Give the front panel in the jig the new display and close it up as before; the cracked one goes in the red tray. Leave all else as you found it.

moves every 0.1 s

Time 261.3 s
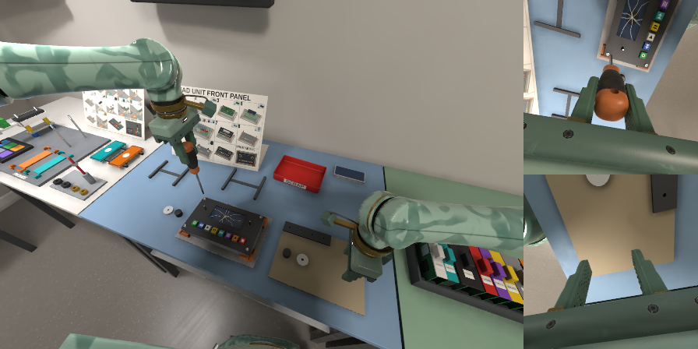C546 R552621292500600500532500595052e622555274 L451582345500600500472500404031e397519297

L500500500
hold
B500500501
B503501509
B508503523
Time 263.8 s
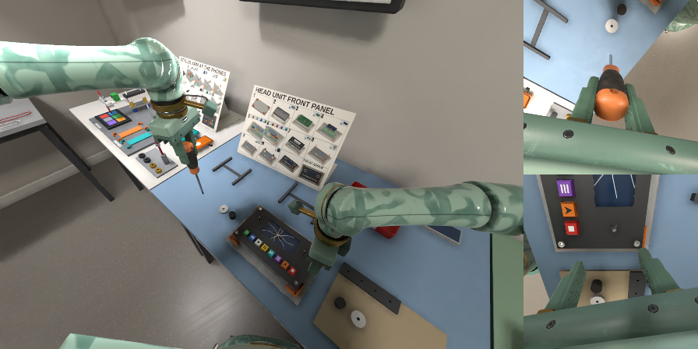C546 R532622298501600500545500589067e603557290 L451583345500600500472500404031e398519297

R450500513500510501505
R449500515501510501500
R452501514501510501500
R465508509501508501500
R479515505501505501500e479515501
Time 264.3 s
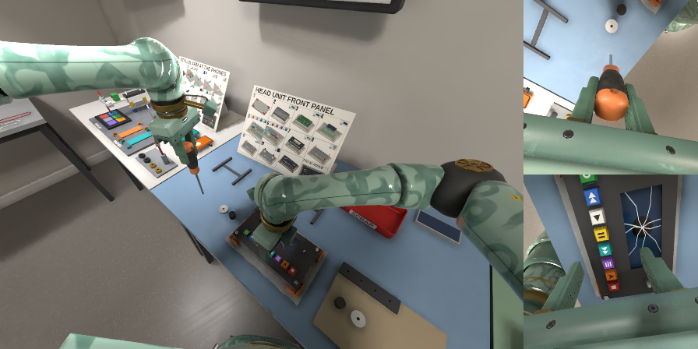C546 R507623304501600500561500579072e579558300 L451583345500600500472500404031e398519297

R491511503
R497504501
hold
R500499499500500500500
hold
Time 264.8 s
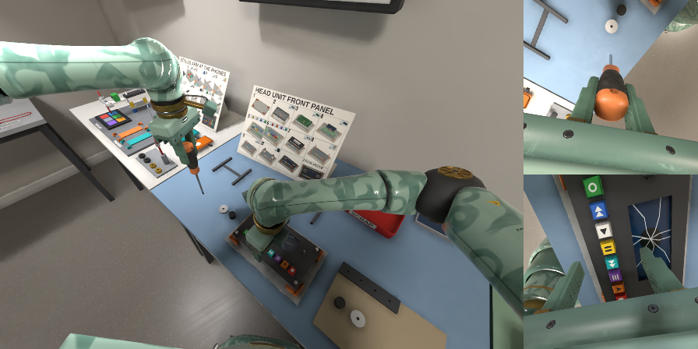C546 R504626305500600500562500578072e576561300 L451583345500600500472500404031e397519297

hold
R501508501
R501516501
R501516500
R500512500
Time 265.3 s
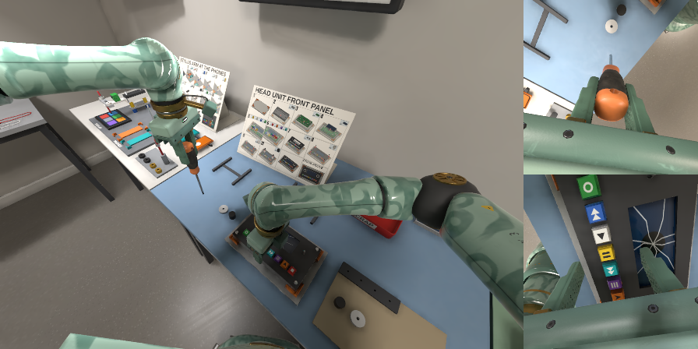C546 R504631305500600500562500578072e576564299 L451583345500600500472500404031e397519297

R500507500
R500502499
hold
R500499499500500500460
R500499500500500500460
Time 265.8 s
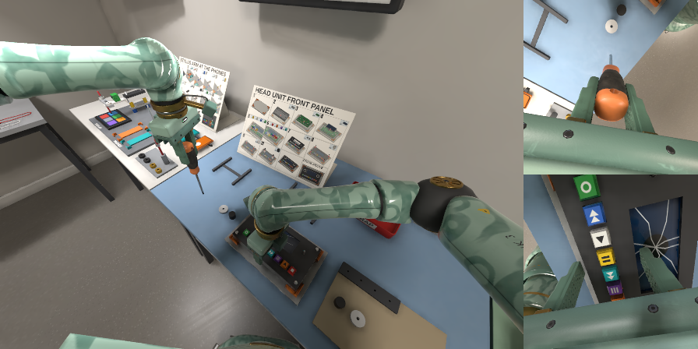C546 R504633305500600500562500578061e575566299 L451583345500600500472500404031e397519297

R500500500500500500460
R501500500500500500490
R501499500500500500490
R501497500500500500490
R500494500
R500493500
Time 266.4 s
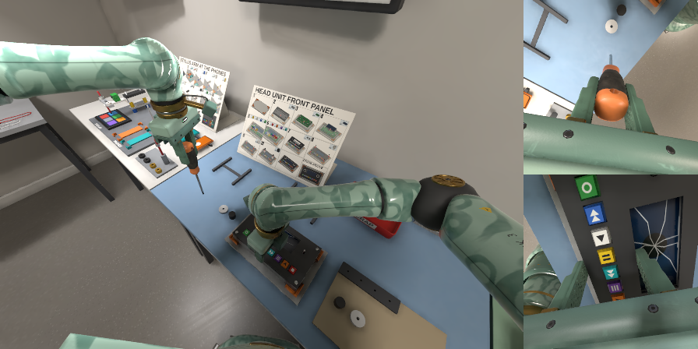C546 R504632305500600500562500578061e575565299 L451583345500600500472500404031e397519297

R500493500
hold
R500498499
hold
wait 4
R499499500
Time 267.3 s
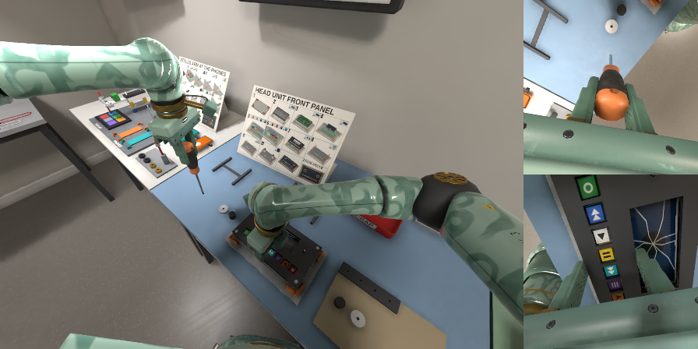C546 R504631305500600500562500578061e576564299 L451583345500600500472500404031e397519297

hold
hold
hold
R500493499
R500487500
R500482500
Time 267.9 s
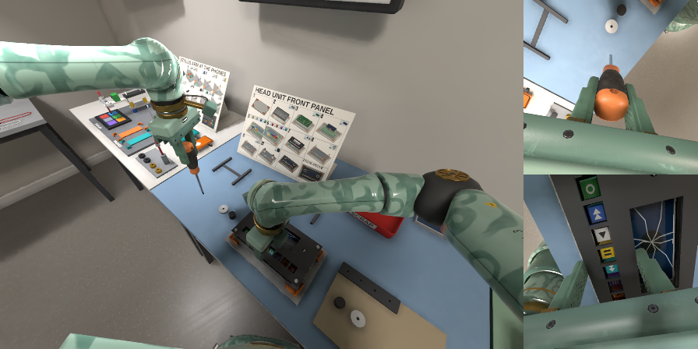C546 R504628305500600500562500578061e576562300 L451583345500600500472500404031e397519297

R500481500
R500487500
hold
hold
hold
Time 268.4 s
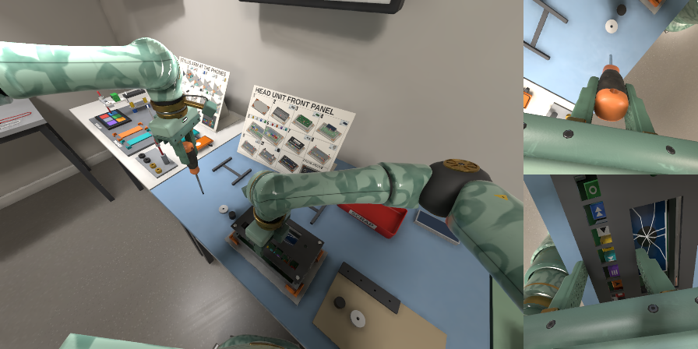C546 R504623305500600500562500578061e576558301 L451583345500600500472500404031e397519297

R510500515
R520500530
R525499536e516502495
R525499535e513503496
R524499535
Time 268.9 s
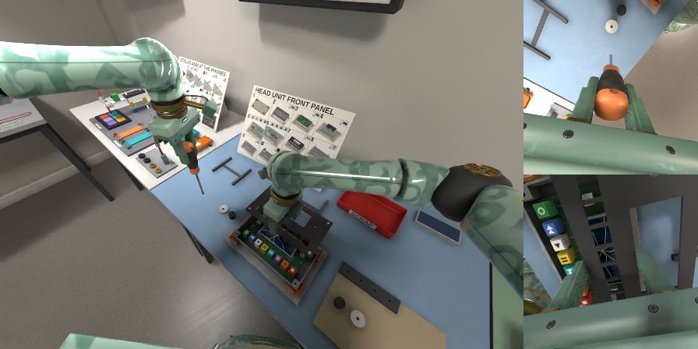C546 R515623322500600499562501579061e582559299 L451583345500600500472500404031e397519297

R524499536
R524499536500500499500
R524501534
R520505528
R515511522
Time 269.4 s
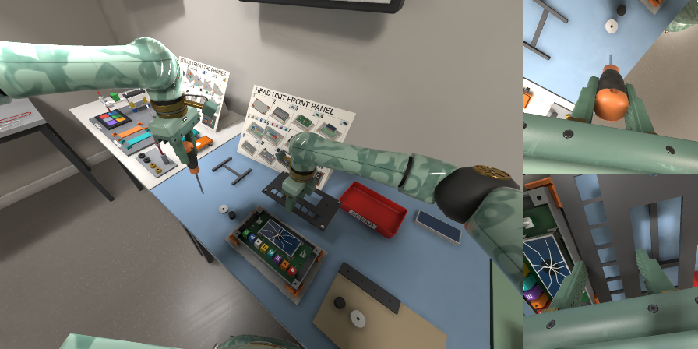C546 R526624340500600498562501579061e584559298 L451583345500600500472500404031e397519297

R509518513
R503523506
R501525501
R500524499
R499518499
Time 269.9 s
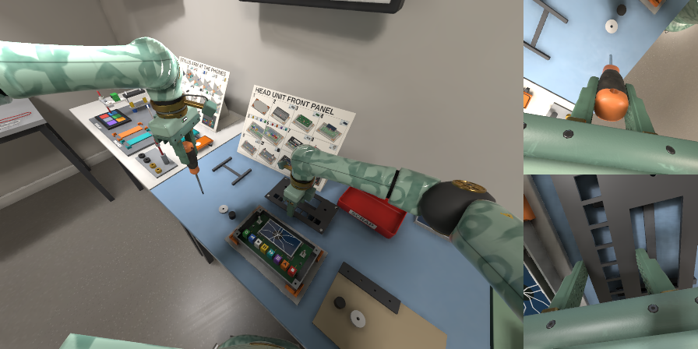C546 R528637343501600498562501579061e581566297 L451583345500600500472500404031e397519297

R500512499
R500505499
R500502499500500500512
hold
hold
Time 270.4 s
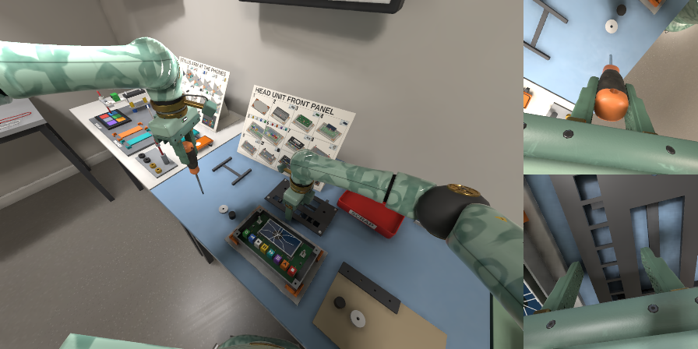C546 R528640343500600499562501578073e581568296 L451583345500600500472500404031e397519297

hold
hold
hold
R500481500
R498464498500500500497
R493465488
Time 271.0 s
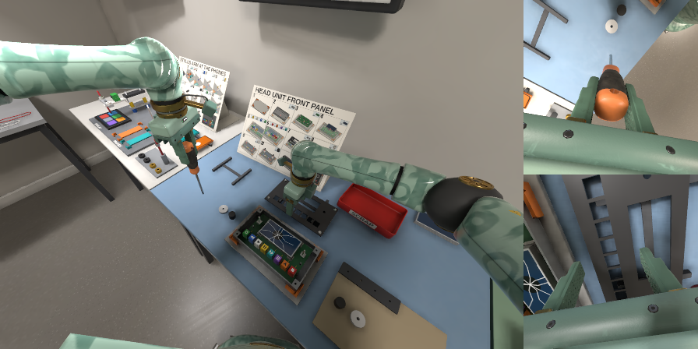C546 R527630342500600499562500578070e582564297 L451583345500600500472500404031e397519297

R487474477500500500495
R481485466
R475493458500501500495
R472499454
R474503456
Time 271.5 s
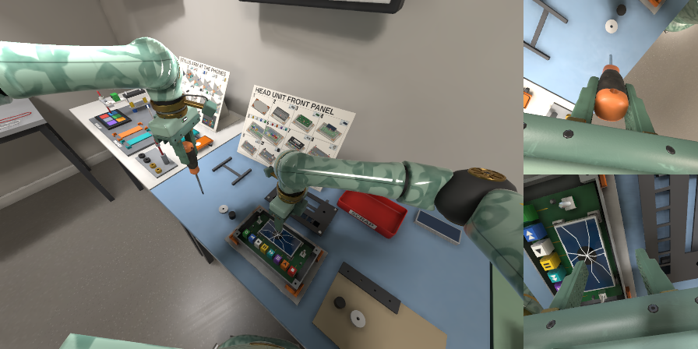C546 R516625322500600501563499578061e584560298 L451583345500600500472500404031e397519297

R483511470
R492519486
R497517495
R500510498
R500504499
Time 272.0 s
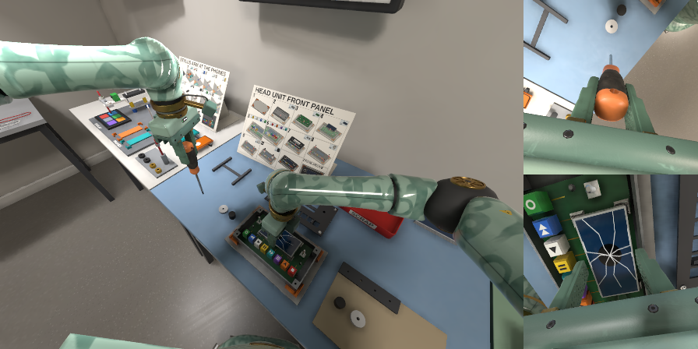C546 R513632316501600500563500578061e581565297 L451583345500600500472500404031e397519297

hold
hold
hold
R501501500
R501503500
R500506500
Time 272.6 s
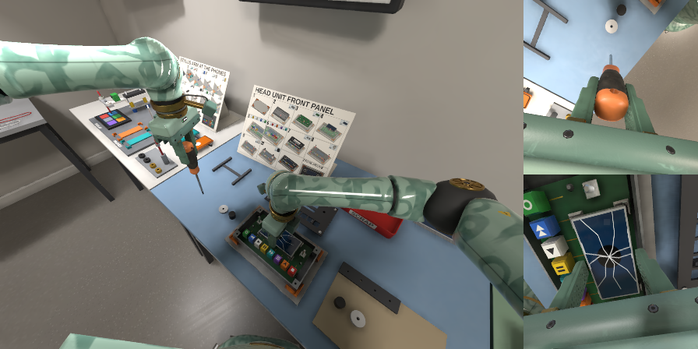C546 R513633316500600500563500578061e581565297 L451583345500600500472500404031e397519297

R500507499
R500508499500499501500
hold
hold
R500499500500500500500
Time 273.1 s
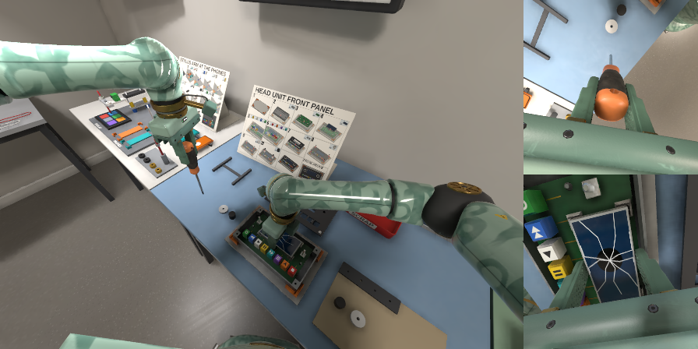C546 R513635316500600500562500578061e582567297 L451583345500600500472500404031e397519297

hold
R500499500500500500460
R500499500500500500460
R500499500500500500460
R500499500500500500490
R500498500500500500490
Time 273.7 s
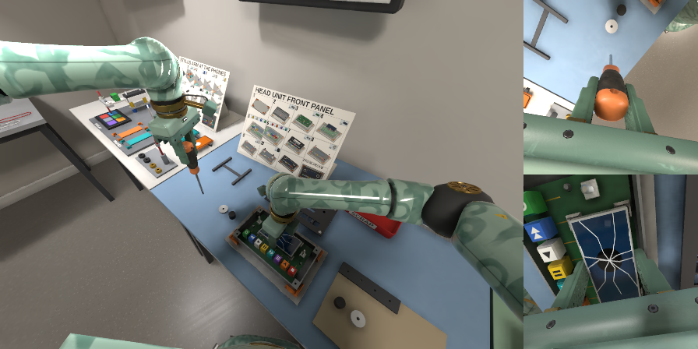C546 R513635316500600500562500578057e581567297 L451583345500600500472500404031e397519297

R500495499500500500490
R500490499
R500483499
R500478500
R500475500
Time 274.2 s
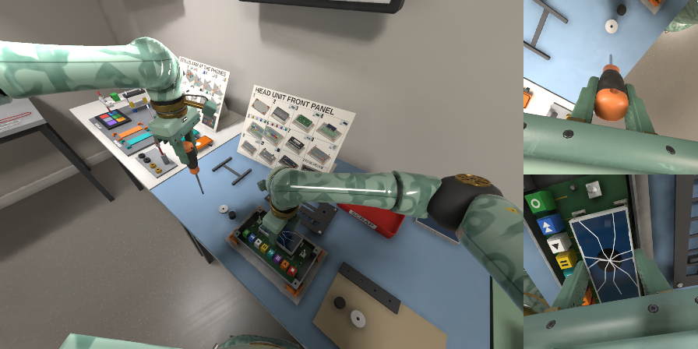C546 R513629316500600500562500578057e582562298 L451583345500600500472500404031e397519297

R500474499
R500483499
hold
hold
hold
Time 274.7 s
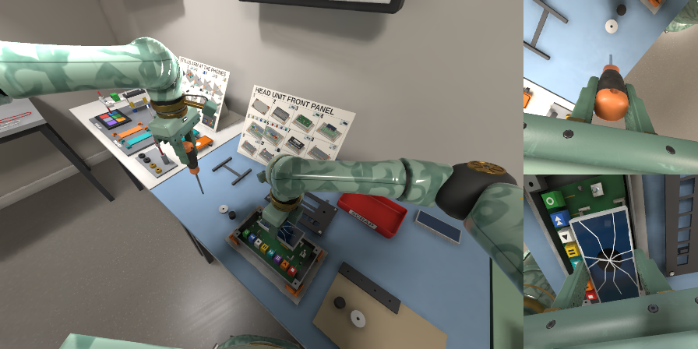C546 R513622316500600499562500578057e583558299 L451583345500600500472500404031e397519297

R524500508500501500500
R548499516500502500500
R557499519500502500500
R556500519500502500500
R555500519500502499500
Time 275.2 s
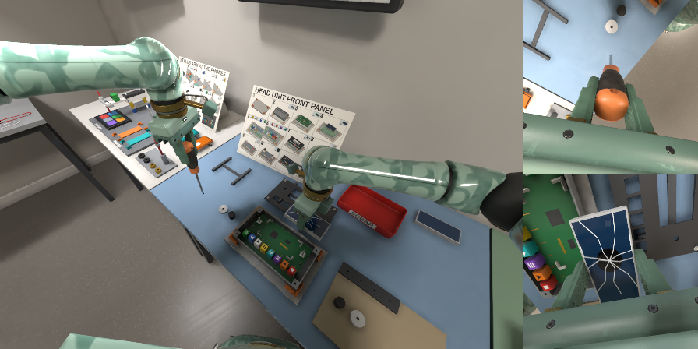C546 R535622325499600499564501577057e599557293 L451583345500600500472500404031e397519297

R555499519501502499500
R556499519501502499500
R556500518500503500500
R554501518500503500500
R554501518
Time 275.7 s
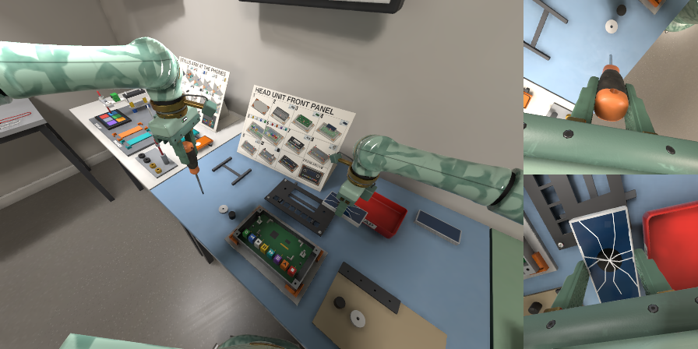C546 R565622336499600499568501574057e613555283 L451583345500600500472500404031e397519297

R551504517500501499500
R546508516
R542511515
R537512513
R523507507
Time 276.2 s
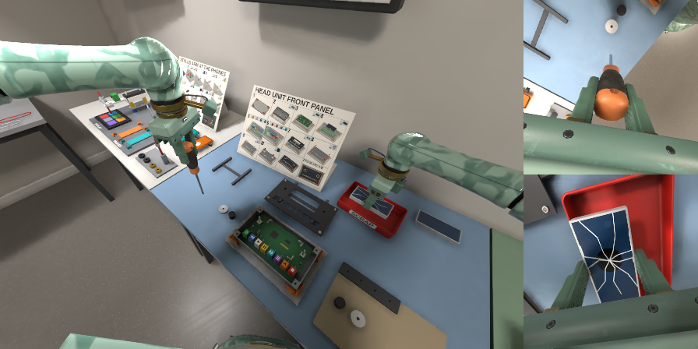C546 R590627345500600499568501573057e616558279 L451583345500600500472500404031e397519297

R507502502
hold
hold
hold
hold
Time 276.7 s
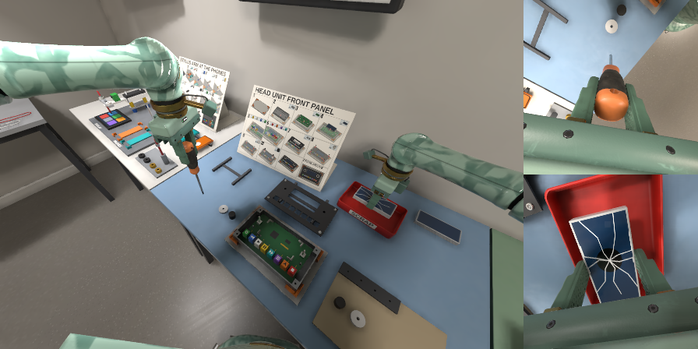C546 R592628346500600499568500573057e616558279 L451583345500600500472500404031e397519297

R499509499
R499520499
R500522500501500500500
R501519500
R500515499
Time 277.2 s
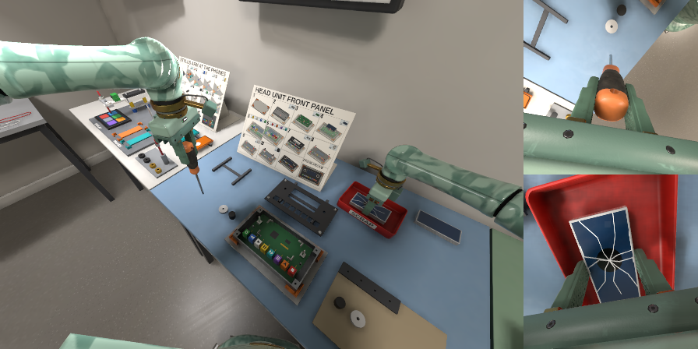C546 R592637346500600500568500573057e614562279 L451583345500600500472500404031e397519297

R500511499
hold
R500501499500500500510
R500500500500500500509
hold
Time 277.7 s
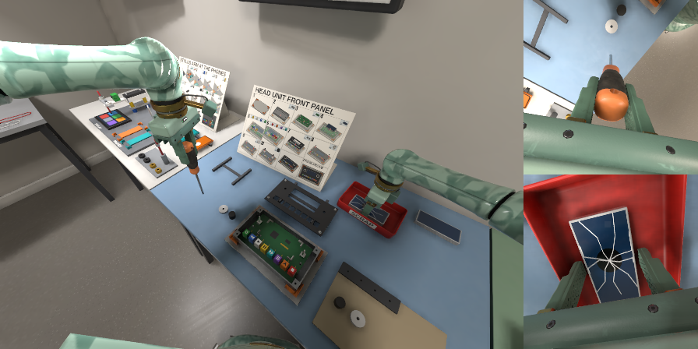C546 R592640346500600500568500573066e613564280 L451583345500600500472500404031e397519297

hold
R500499499
hold
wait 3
R501481499
R506465498500500500503
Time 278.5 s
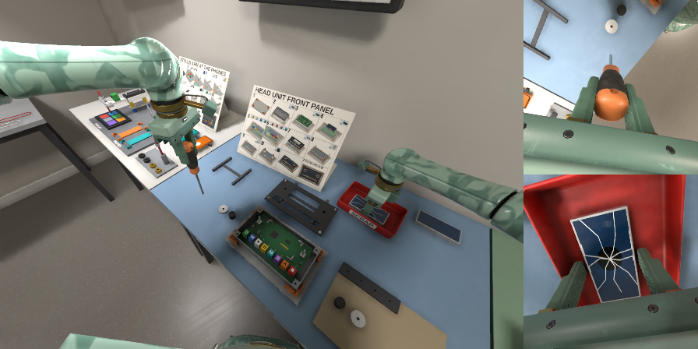C546 R592637346500600500568500573066e614562279 L451583345500600500472500404031e397519297

R520470493
R536484488500499500500
R548493486500498500500
R554498484500498500505
R556499482500498500500
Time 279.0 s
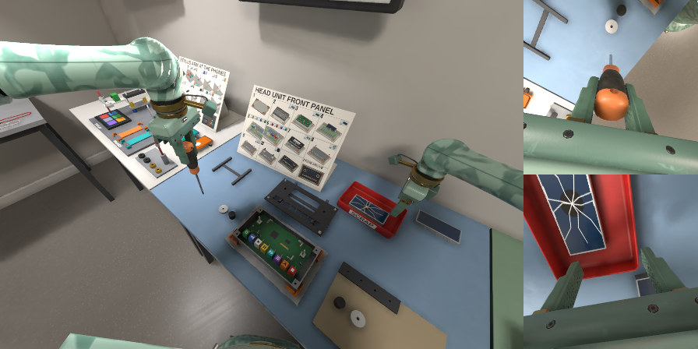C546 R613628340500600500567500575074e624557270 L451583345500600500472500404031e397519297

R555499482500498500503
R556500483500498500500
R553502484500498500500
R538510488
R521517493500499499500
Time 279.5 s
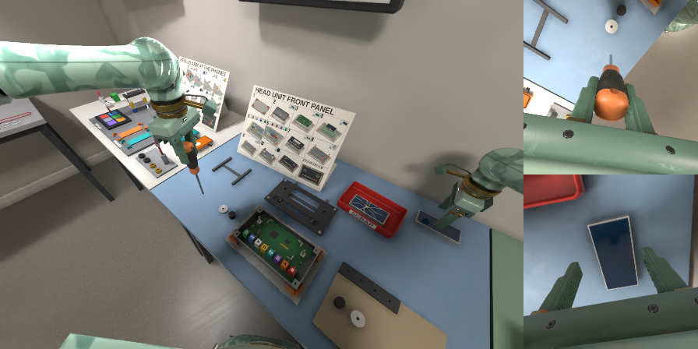C546 R640630332499600500564500577077e628557263 L451582345500600500472500404031e397519297

R508513497
R502504499
hold
hold
R501507499500501500500
